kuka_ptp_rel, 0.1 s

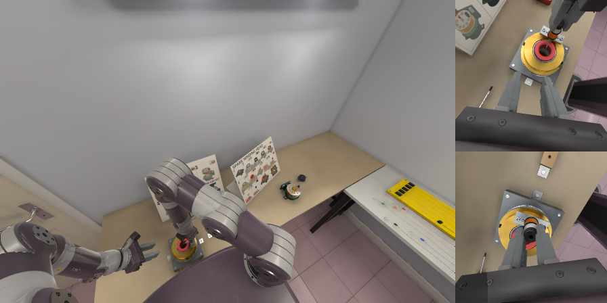R joints -38 60 -4 123 18 0 -100, 322 16 136, 1 1 -100, -87 -50 -1, 20. L joints 25 17 67 94 76 37 5, 326 171 174, 15 -57 -81, -96 -27 1, 34. Torso joints 866. Base. Camera 16 -35 947, 65 -33 -69, -45 -89 0

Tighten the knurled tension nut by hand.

R: PTP_REL {A1 -0.02, A2 1.39, A3 -2.67, A4 1.31, A5 4.07, A6 -0.18, A7 7.97}
R: GRIP(10.2)
